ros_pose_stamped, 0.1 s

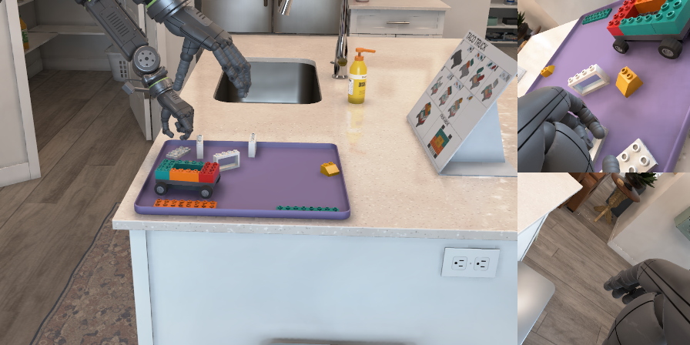R 576 -81 339, 0 0 -100, 100 0 0, 81, tips 13 -10 103, 18 89 104, 3 90 105, -11 90 102, -24 88 86. L 365 455 47, 0 -1 -100, -93 38 0, 10, tips 15 -23 91, 15 -56 92, 6 -37 63, -8 -34 56, -18 -33 50. Base. Camera 779 -954 588, -14 91 -40, 99 15 1
right_pose: {position: {x: 0.5758, y: -0.0811, z: 0.3389}, orientation: {x: 0.707, y: 0.707, z: -0.001, w: 0.000}}
right_gripper: {position: 0.0806}
right_thumb: {thumb_x: 0.0126, thumb_y: -0.0104, thumb_z: 0.1033}
right_index: {index_x: 0.0177, index_y: 0.0890, index_z: 0.1043}
right_middle: {middle_x: 0.0033, middle_y: 0.0896, middle_z: 0.1053}
right_ring: {ring_x: -0.0105, ring_y: 0.0899, ring_z: 0.1022}
right_little: {little_x: -0.0237, little_y: 0.0878, little_z: 0.0858}
left_pose: {position: {x: 0.3652, y: 0.4546, z: 0.0474}, orientation: {x: 0.557, y: -0.830, z: 0.003, w: 0.003}}
left_gripper: {position: 0.0104}
left_thumb: {thumb_x: 0.0146, thumb_y: -0.0233, thumb_z: 0.0909}
left_index: {index_x: 0.0146, index_y: -0.0559, index_z: 0.0918}
left_middle: {middle_x: 0.0056, middle_y: -0.0367, middle_z: 0.0627}
left_ring: {ring_x: -0.0084, ring_y: -0.0338, ring_z: 0.0555}
left_little: {little_x: -0.0181, little_y: -0.0330, little_z: 0.0501}
base: {forward: 0.0000, left: 0.0000, turn_left: 0.000}

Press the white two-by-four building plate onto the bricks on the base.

right_pose: {position: {x: 0.5757, y: -0.0814, z: 0.3388}, orientation: {x: 0.707, y: 0.707, z: -0.001, w: 0.000}}
left_pose: {position: {x: 0.3674, y: 0.4637, z: 0.0366}, orientation: {x: 0.571, y: -0.821, z: -0.002, w: 0.000}}
left_gripper: {position: 0.0106}
left_thumb: {thumb_x: 0.0146, thumb_y: -0.0223, thumb_z: 0.0904}
left_index: {index_x: 0.0144, index_y: -0.0556, index_z: 0.0922}
left_middle: {middle_x: 0.0056, middle_y: -0.0367, middle_z: 0.0628}
left_ring: {ring_x: -0.0077, ring_y: -0.0338, ring_z: 0.0552}
left_little: {little_x: -0.0180, little_y: -0.0330, little_z: 0.0499}
base: {forward: 0.0000, left: 0.0001, turn_left: 0.000}
